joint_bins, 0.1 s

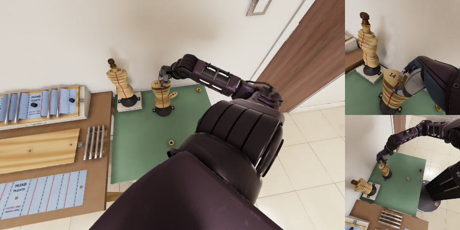R joints -18 56 14 118 43 -58 60, 429 -359 237, 23 36 -91, 84 -54 0, 22, tips 12 16 104, 12 62 105, 5 37 53, -9 36 47, -18 35 43. Torso joints 767. Base. Head -49 61. Camera 93 -53 730, 32 -37 -87, -76 -65 0

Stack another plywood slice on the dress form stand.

127 128 128 128 128 128 128 21 127 128 128 129 127 128 128 128 128 128 128 128 128 128 128 128 128 128 128 128 128
